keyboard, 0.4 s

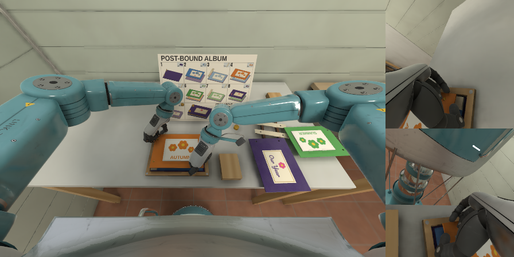R 28 490 173, 4 100 1, -72 3 -70, 17, tips 17 23 106, 18 66 108, 6 44 68. L -155 495 304, 4 100 1, 72 -3 70, 16, tips 18 -24 106, 17 -67 107, 6 -44 67. Base. Head 0 54. Camera 1362, 0 81 58, 100 0 0

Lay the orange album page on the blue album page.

R> a1 f1 w2 x3 L> a1 w2 x3
